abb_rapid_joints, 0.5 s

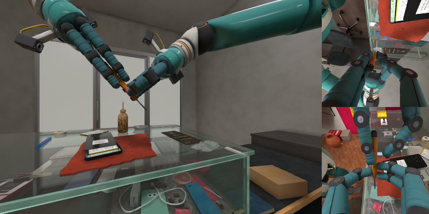R joints 113 76 -94 112 147 -43 37, 419 -55 136, 2 76 -65, 100 -1 3, 6, tips 0 -13 130, 12 10 131, -12 9 130. L joints 107 54 -71 94 -47 65 59, 425 -32 173, -12 -64 -76, 99 -8 -9, 13, tips 0 18 143, 12 -14 156, -12 -10 156. Torso joints 483. Base. Head -22 0. Camera 191 -34 112, 92 -38 0, -38 -92 0
T_ROB_R: MoveAbsJ [112.6,76.1,-93.6,112.2,147.1,-42.9,36.8], vmax, fine, tool0;
T_ROB_R: g_MoveTo 5.7;
T_ROB_R: Set_thumb [0.0,-13.5,129.6];
T_ROB_R: Set_index [11.5,9.8,130.8];
T_ROB_R: Set_middle [-11.5,8.8,130.4];
T_ROB_L: MoveAbsJ [107.2,54.3,-71.5,94.4,-47.5,64.9,58.8], vmax, fine, tool0;
T_ROB_L: g_MoveTo 12.5;
T_ROB_L: Set_thumb [0.0,17.5,142.7];
T_ROB_L: Set_index [11.5,-13.8,156.4];
T_ROB_L: Set_middle [-11.5,-10.5,155.8];
Set_torso [483.0];
Set_base [0.0,0.0,0.0];
Set_head [-22.4,0.0];

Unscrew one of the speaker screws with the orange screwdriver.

T_ROB_R: MoveAbsJ [112.5,76.1,-93.6,112.2,147.2,-42.9,36.8], vmax, fine, tool0;
T_ROB_R: g_MoveTo 0.0;
T_ROB_R: Set_thumb [0.0,-6.1,125.1];
T_ROB_R: Set_index [11.5,2.8,126.6];
T_ROB_R: Set_middle [-11.5,0.3,125.6];
T_ROB_L: MoveAbsJ [106.9,53.2,-71.1,92.1,-46.1,67.2,57.1], vmax, fine, tool0;
T_ROB_L: g_MoveTo 13.4;
T_ROB_L: Set_thumb [0.0,16.7,145.2];
T_ROB_L: Set_index [11.5,-14.0,156.5];
T_ROB_L: Set_middle [-11.5,-10.1,155.7];
Set_base [0.1,-0.2,0.0];
